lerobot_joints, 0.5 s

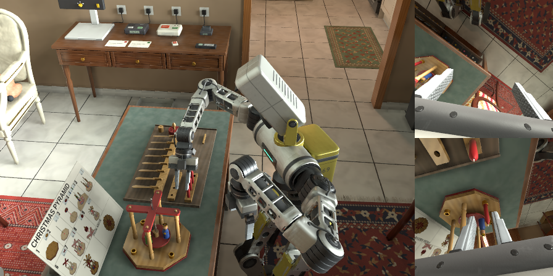R joints 95 70 -104 126 89 -51 -8, 394 -174 956, 23 45 -86, -89 45 -1, 30. L joints 116 60 -80 122 -60 110 -112, 311 229 1150, 0 0 -100, 0 100 0, 110. Torso joints 422. Base. Camera 657 1003 2097, -24 -76 -60, -95 32 -2
{"right_j1.pos": 94.9, "right_j2.pos": 69.5, "right_j3.pos": -104.2, "right_j4.pos": 126.1, "right_j5.pos": 89.5, "right_j6.pos": -51.1, "right_j7.pos": -8.2, "right_grip.pos": 27, "left_j1.pos": 116.3, "left_j2.pos": 60.5, "left_j3.pos": -79.8, "left_j4.pos": 122.0, "left_j5.pos": -59.9, "left_j6.pos": 109.9, "left_j7.pos": -111.8, "left_grip.pos": 100, "t1.pos": 421.8, "forward.pos": 0.0, "left.pos": 0.0, "turn_left.pos": 0.0}

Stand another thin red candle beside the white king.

{"right_j1.pos": 92.6, "right_j2.pos": 95.5, "right_j3.pos": -103.4, "right_j4.pos": 123.3, "right_j5.pos": 107.7, "right_j6.pos": -61.5, "right_j7.pos": -53.3, "right_grip.pos": 27, "left_j1.pos": 116.8, "left_j2.pos": 60.1, "left_j3.pos": -79.5, "left_j4.pos": 121.4, "left_j5.pos": -59.4, "left_j6.pos": 110.5, "left_j7.pos": -111.8, "left_grip.pos": 100, "t1.pos": 416.7, "forward.pos": -0.2, "left.pos": 0.0, "turn_left.pos": 0.0}
